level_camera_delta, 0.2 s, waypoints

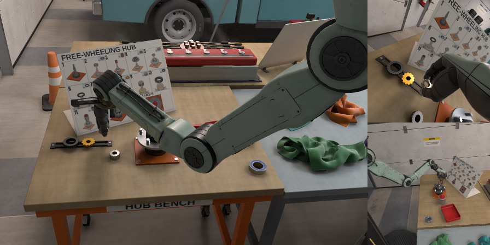R -233 700 976, 0 100 0, -26 1 97, 22, tips 19 33 148, 31 75 150, 8 73 149, -14 51 68. Camera 774, 4 56 83, 100 -7 0

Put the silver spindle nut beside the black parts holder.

R494532501501512501485t502516496i498490497m499494497r500499500
